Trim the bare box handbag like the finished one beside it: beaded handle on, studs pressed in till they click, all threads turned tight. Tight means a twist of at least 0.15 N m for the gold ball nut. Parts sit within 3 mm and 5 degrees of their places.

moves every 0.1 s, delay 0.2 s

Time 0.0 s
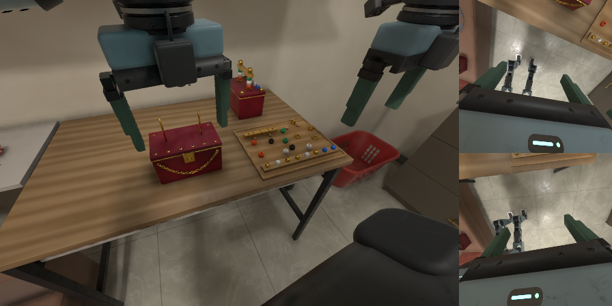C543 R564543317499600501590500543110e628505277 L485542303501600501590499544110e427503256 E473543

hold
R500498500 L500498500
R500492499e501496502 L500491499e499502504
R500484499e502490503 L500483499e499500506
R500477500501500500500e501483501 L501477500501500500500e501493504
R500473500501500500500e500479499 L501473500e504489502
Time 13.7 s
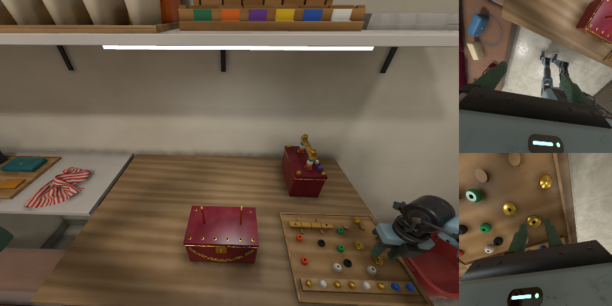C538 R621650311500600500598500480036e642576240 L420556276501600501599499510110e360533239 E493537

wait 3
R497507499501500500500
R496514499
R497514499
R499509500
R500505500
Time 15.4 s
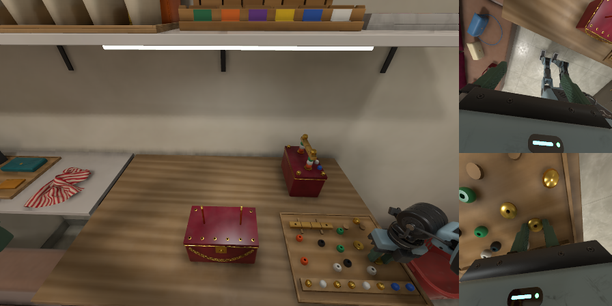C538 R619656311500600501598500480029e641580240 L420556276501600501599499510110e360533239 E493537

R498475500e505485501
R491466502
R482465502500499500500
R470467503
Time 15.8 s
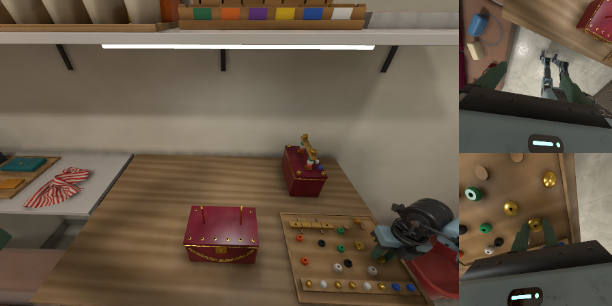C538 R619648311500600501598500480029e643574239 L420556276501600501599499510110e360533239 E493537

R461470505500499500500
R456474506499498500500
R453477506
R453479505500499500500
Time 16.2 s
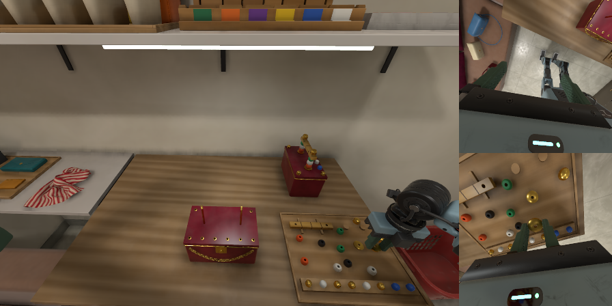C537 R604634313500600501598500482029e640579246 L420556276500600501599499510110e360533239 E493537

R453480505500499501500e481514531
R453480505500499501500e483502535
R453479505500498500500e482495538
R453479505e480492540
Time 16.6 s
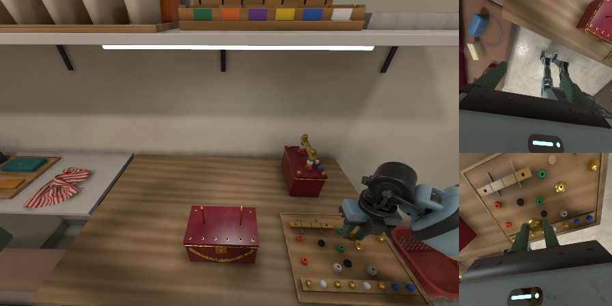C538 R583624316500600501599500484029e632586260 L420556276500600501599499510110e360533239 E493537

R453479506500499501500e478489540
R453479506500499501500e475486539
R453478506500499501500e473481538
R453479505500498501500e471477537
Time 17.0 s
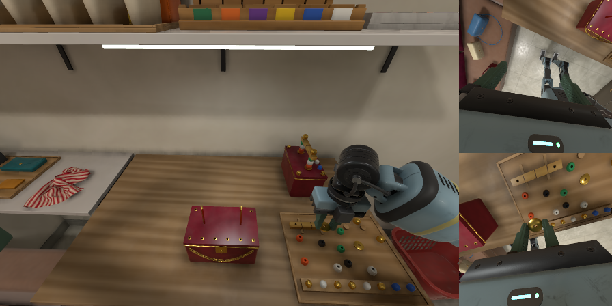C538 R562615318500600501599500486029e622581278 L420556276500600500599500510110e361533239 E493537

R453480505e470474535
R453479506500499501500e467471533
R452480506e465468530
R451484506500499500500e462468527
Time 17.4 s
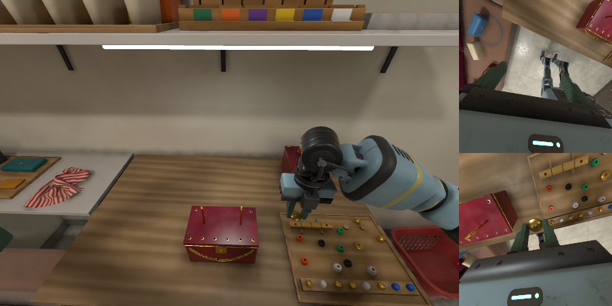C538 R541605321500600501599500488029e609570294 L420556276500600501599500510110e360533239 E493537

R451486506500498500500e459475523
R450490506e457478519
R449493506500499501500e455483515
R449495507500498501500
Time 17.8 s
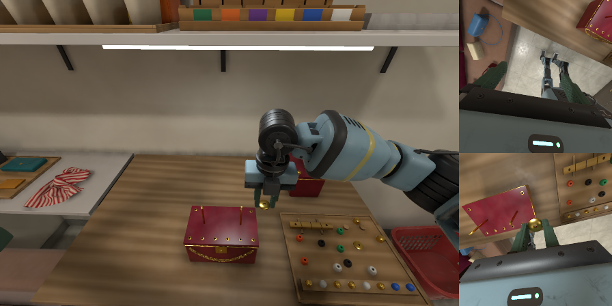C538 R520598324500600500600500490029e591557305 L420556276500600500599500510110e360533239 E493537

R450498506
R455501505501499500500
R460502505501499500500
R468504504
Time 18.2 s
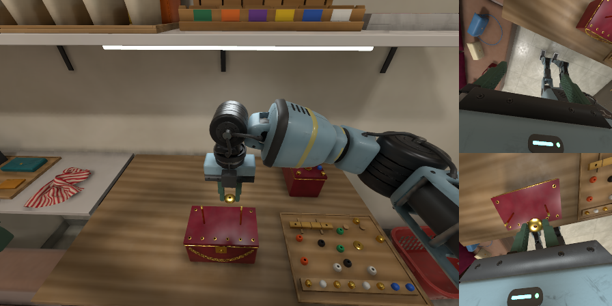C538 R497597327500600499600500492029e570555310 L420556276500600501599499510110e361533239 E493537

R476505503
R485507502
R494508501
R499505500
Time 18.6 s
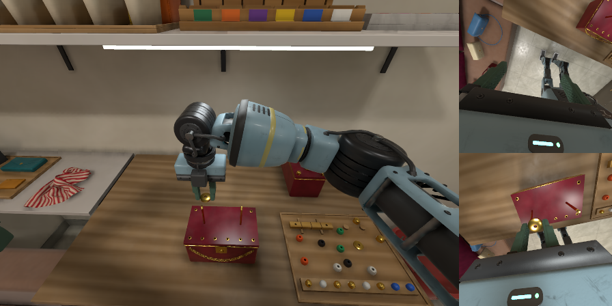C538 R484599329500600500600500493029e558555310 L420556276500600501599499510110e361533239 E493537

hold
R500500500
hold
hold
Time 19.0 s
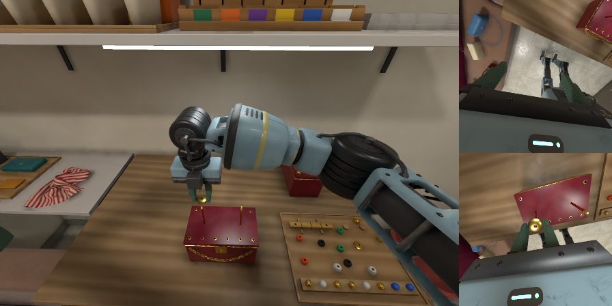C538 R483601329500600500600500493029e558556310 L420556276501600501599499510110e360533239 E493537

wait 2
R500502497
R499505495
R499505496
R499503497
R500501498
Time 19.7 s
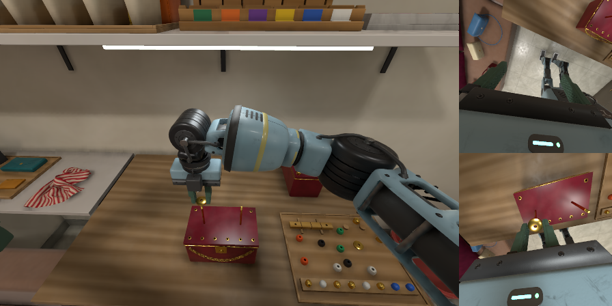C538 R483602328500600500600500493029e558557310 L420556276501600501599499510110e360533239 E493537

hold
hold
hold
hold
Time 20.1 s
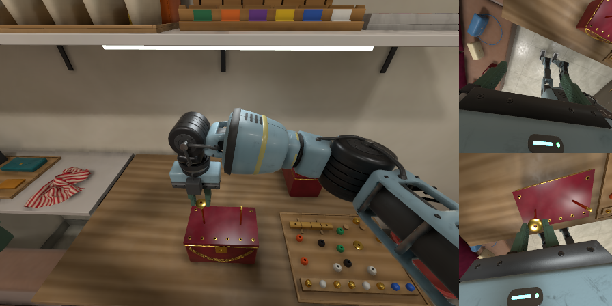C538 R483603327500600500600500493029e558557310 L420556276501600501599499510110e360533239 E493537

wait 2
R500502500
R500504500
R500507500
R500508500
R500511500
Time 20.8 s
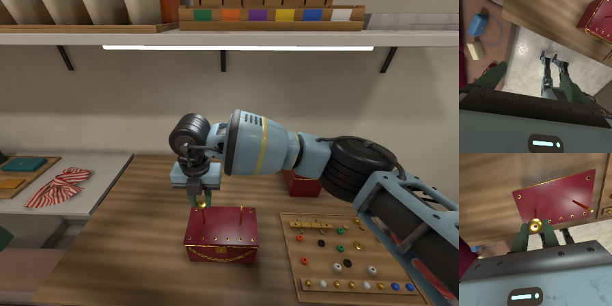C538 R483604327500600500600500493029e558558309 L420556276501600501599499510110e360533239 E493537

R500515500
R501521500
R500525500
R500526499
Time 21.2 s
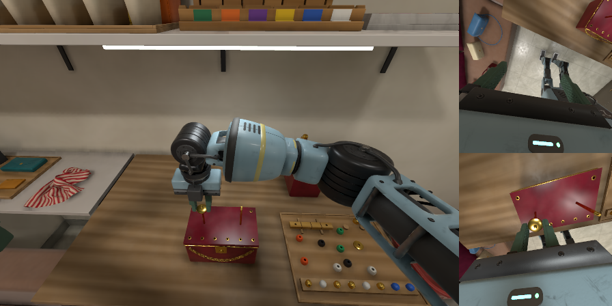C538 R483611327500600500600500493029e559561309 L420556276501600501599499510110e360533239 E493537

R500525499
R500522500
R500518499500499501500
R500512499
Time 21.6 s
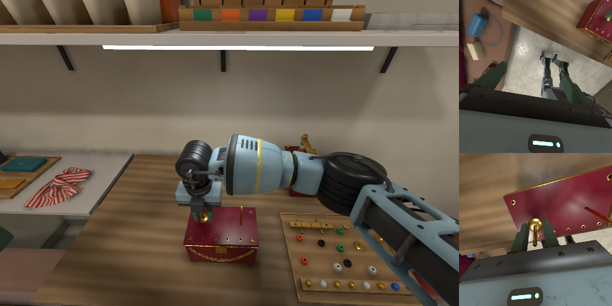C538 R483622328500600500600500493029e558567308 L420556276501600501599499510110e360533239 E493537

R500508500500500500500
R500504500
hold
hold
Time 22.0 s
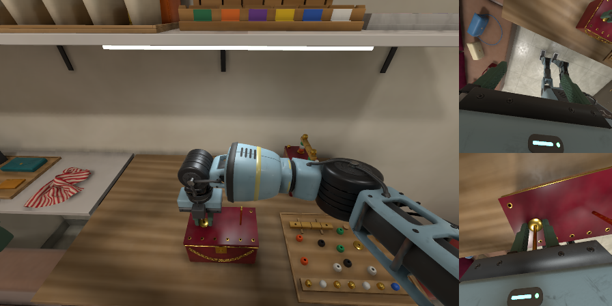C538 R483626327499600500600501493029e558569308 L420556276501600501599499510110e360533239 E493537

R500500500500500500510
R500500500500500500507
hold
hold
R500492500
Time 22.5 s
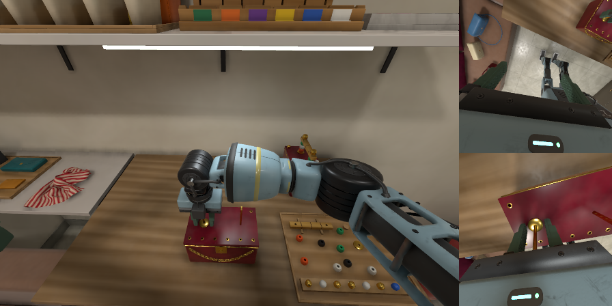C538 R483626327499600500600501493036e558569308 L420556276501600501599499510110e360533239 E493537

R500479500
R500466501
R500458500
R502458500
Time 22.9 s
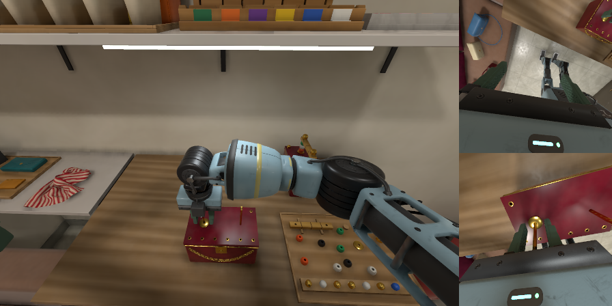C538 R483620327499600500600501493036e559565309 L420556276501600501599499510110e360533239 E493537

R507464500
R518473500
R533482500
R544489499
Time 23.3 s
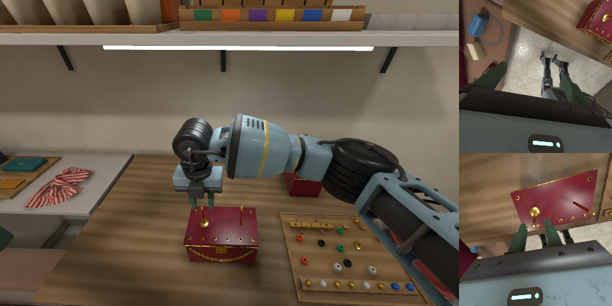C538 R485603327499600500600501494036e563557310 L420556276501600501599499510110e361533239 E493537

R551495499
R554501499
R555505499
R554509499
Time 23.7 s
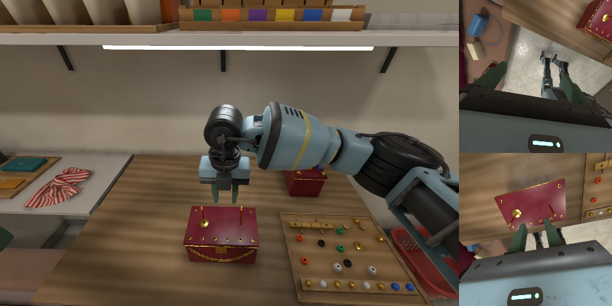C538 R505598327499600501600501494036e584556307 L420556276501600501599499510110e360533239 E493537

R553513498
R552517498
R551520499
R550522499
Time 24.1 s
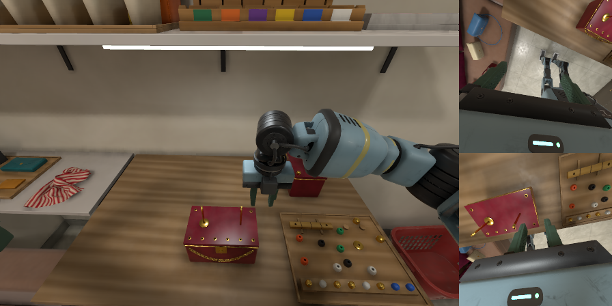C538 R530603326499600501600501494036e605559298 L420556276501600501599499510110e360533239 E493537

R549523499
R549523499
R549524499
R549524498
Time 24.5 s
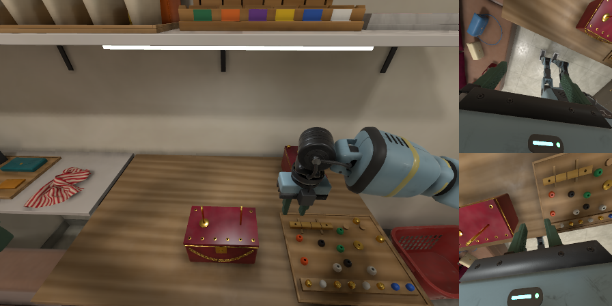C538 R552613325499600501600501494036e622562285 L420556276501600501599499510110e360533239 E493537

R549523499
R549523499
R549523499
R550524499
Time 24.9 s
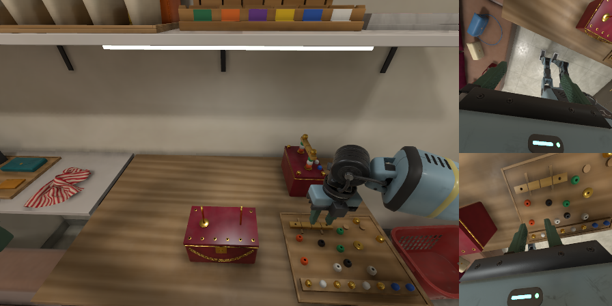C538 R574624324499600501600501494036e633563271 L420556276501600501599499510110e360533239 E493537

R550524499
R547523499
R542521499500499500500
R535519499
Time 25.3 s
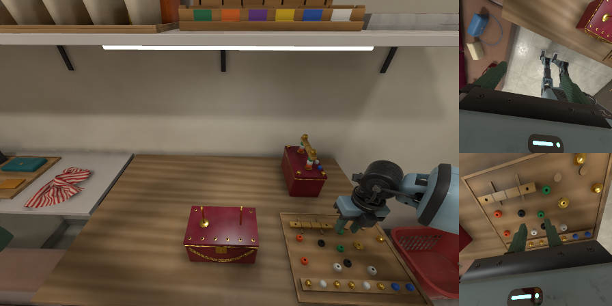C538 R596635323499600501600501494036e640562260 L420556276501600501599499510110e360533239 E493537

R528517499500500499500
R519515500
R509512500
R503508500
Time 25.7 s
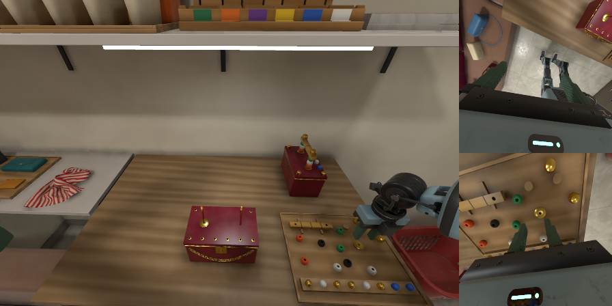C538 R610643323500600500600500494036e641562256 L420556276501600501599499510110e360533239 E493537

hold
hold
R499500500
hold
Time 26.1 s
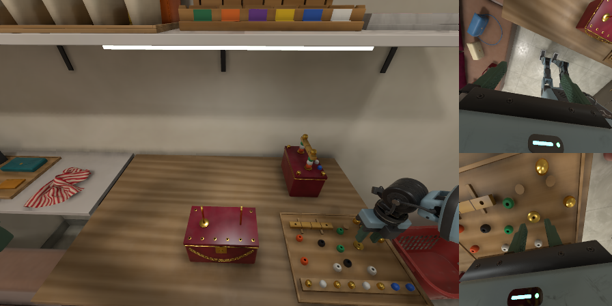C538 R612646323500600500600500494036e641562256 L420556276501600501599499510110e360533239 E493537

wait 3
R499508500
R498516501e497503506
R498519501
R499516501
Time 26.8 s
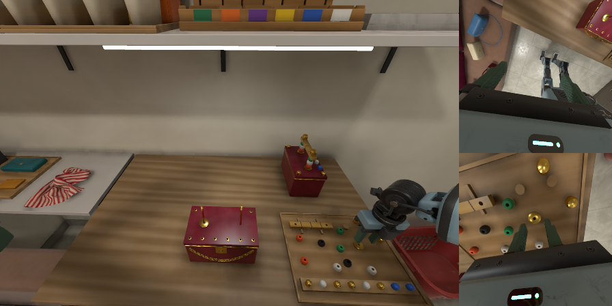C537 R611649323500600500600500494036e640563258 L420556276501600501599499510110e360533239 E493537

R499513500
R499509500
R500505500
hold
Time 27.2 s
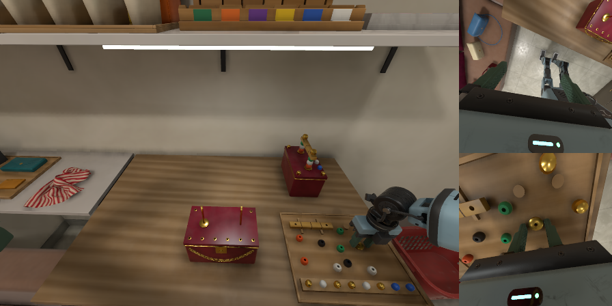C538 R611655323500600500600500494036e639566260 L420556276501600501599499510110e360533239 E493537

hold
hold
R500499500500500500464
hold
R500500500
